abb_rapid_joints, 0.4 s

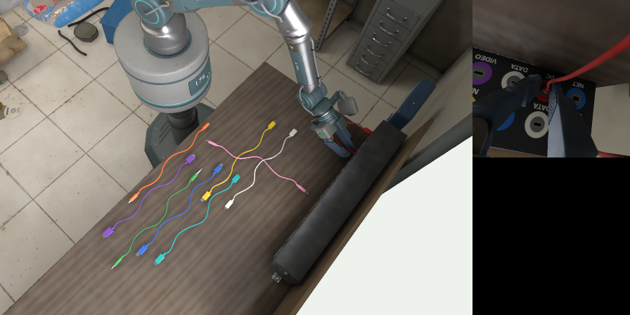R joints -3 57 99 22 -34 -10, 784 -6 43, 82 -16 -56, 19 98 0, 19. Torso joints 258. Base. Camera 657 -609 1067, -18 34 -92, 87 50 1
MoveAbsJ [-3.4,57.2,99.2,21.5,-33.9,-10.0], vmax, fine, tool0;
g_MoveTo 18.9;
Set_torso [257.6];
Set_base [0.0,0.0,0.0];

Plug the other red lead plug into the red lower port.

MoveAbsJ [-3.8,58.5,100.4,19.8,-40.3,-7.9], vmax, fine, tool0;
g_MoveTo 19.4;
Set_base [0.1,0.0,0.0];
